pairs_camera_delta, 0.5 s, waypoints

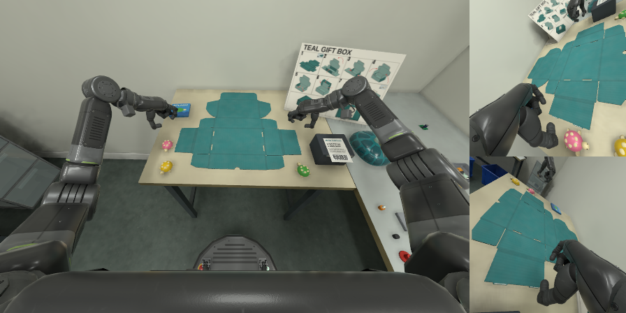R 276 -136 679, -11 53 84, -93 -35 10, 27, tips 16 17 108, 16 76 108, 6 44 74, -10 40 66, -21 39 59. L -270 -133 627, 7 54 84, -73 60 -33, 26, tips 15 -18 108, 16 -75 108, 6 -44 74, -10 -40 65, -21 -39 59. Base. Head 0 52. Camera 556, 0 -57 -82

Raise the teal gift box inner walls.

R: position x=+1 y=+15 z=+22 rotation rx=-0.1 ry=+0.3 rz=+0.4 grip=+1 thumb thumb_x=+1 thumb_y=-1 thumb_z=-1 index index_x=+0 index_y=+1 index_z=-1 middle middle_x=+0 middle_y=+0 middle_z=+1 ring ring_x=+0 ring_y=+0 ring_z=+0 little little_x=+0 little_y=+0 little_z=+0 | L: position x=+19 y=-14 z=+45 rotation rx=+2.3 ry=+13.1 rz=+16.4 grip=+2 thumb thumb_x=+1 thumb_y=+1 thumb_z=-1 index index_x=+0 index_y=-2 index_z=-1 middle middle_x=+0 middle_y=+0 middle_z=+1 ring ring_x=+0 ring_y=+0 ring_z=+1 little little_x=+0 little_y=+0 little_z=+1 | base forward=+0 left=+0 turn_left=+0.0
